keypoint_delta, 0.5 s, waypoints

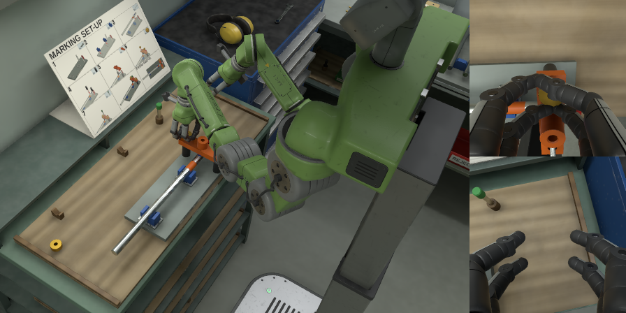R 54 1133 1316, -37 87 32, 65 0 76, 52, tips 19 -34 146, 18 35 147, -18 34 146, -18 -34 146. L -39 1188 1124, 1 100 0, 56 -1 83, 0, tips 21 -8 139, 18 -14 148, -18 1 143, -18 9 147. Base. Camera 1315, 7 75 66, 100 -10 0

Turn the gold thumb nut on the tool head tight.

R501501502499499499499499499t500500500i500500500m500500500r500500500 L500501501501499500501499500t497498499i500531484m500515490r500472484 B500500500
